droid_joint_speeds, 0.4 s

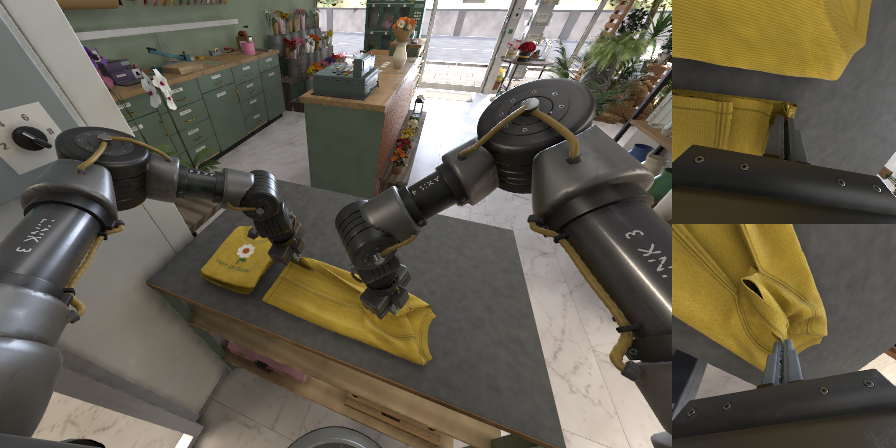R joints 107 -6 -123 112 -72 7 -29, 426 -100 871, 8 -33 -94, 77 -58 26, 2. L joints 96 24 -119 97 -53 -11 54, 589 174 831, 27 -9 -96, 91 -29 29, 4. Torso joints 702. Base. Camera 133 8 1404, 73 7 -68, 10 -100 0

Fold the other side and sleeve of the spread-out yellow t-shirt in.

[0.07, -0.06, -0.08, -0.44, -0.11, 0.48, -0.59, 0.96, 0.02, -0.09, 0.01, -0.18, -0.10, 0.23, -0.04, 0.96, 0.000, 0.000, 0.000, 0.000]
